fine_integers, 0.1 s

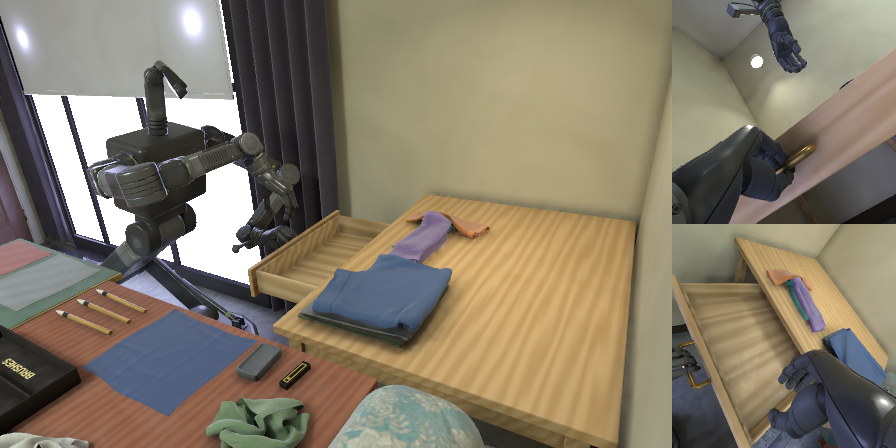R 520 -28 906, -16 -7 -98, 91 38 -17, 37, tips 15 21 124, 21 73 125, 4 72 126, -12 73 122, -27 76 109. L 449 125 697, 87 -7 -48, -48 5 -88, 0, tips 16 -41 123, 22 -48 124, 5 -44 123, -12 -45 120, -27 -54 109. Base. Camera 1277 -1087 1413, -43 81 -40, 89 44 -7
51987,-2837,90637,-16805,-25294,2235,3666,1520,2076,12433,2126,7275,12518,425,7208,12552,-1221,7327,12189,-2748,7551,10947,44933,12491,69695,-14989,16516,-9694,0,1567,-4140,12288,2232,-4847,12430,464,-4425,12321,-1220,-4518,12025,-2707,-5443,10927,0,0,0

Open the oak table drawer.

51911,-2835,90703,-16811,-25301,2230,3677,1536,2077,12430,2123,7280,12516,424,7203,12555,-1226,7396,12191,-2747,7597,10948,44501,12519,69772,-15044,16537,-9669,0,1925,-6755,10993,1919,-3514,11744,516,-4030,12094,-1216,-4436,11939,-2696,-5230,10857,-813,74,-20
